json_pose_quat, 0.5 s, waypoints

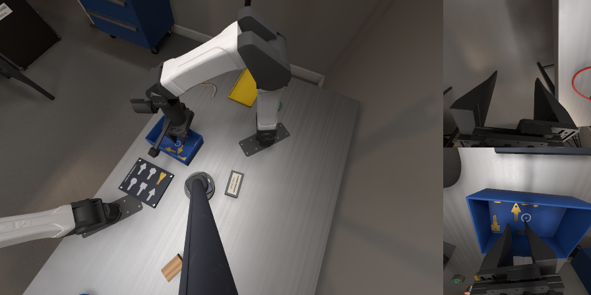R 176 -1 46, 0 0 -100, 65 76 0, 28. L 69 629 107, 5 -3 -100, -98 -18 -5, 75. Camera -110 -25 619, 32 -16 -93, -45 -89 0
{"right": {"position": [0.176, -0.001, 0.046], "rotation": [0.001, -0.344, -0.939, 0.002], "gripper": 0.028}, "left": {"position": [0.069, 0.629, 0.107], "rotation": [0.007, -0.767, 0.641, -0.028], "gripper": 0.075}}

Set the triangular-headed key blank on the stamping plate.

{"right": {"position": [0.167, 0.009, 0.030], "rotation": [-0.106, -0.298, -0.949, -0.005], "gripper": 0.000}, "left": {"position": [0.070, 0.630, 0.106]}}
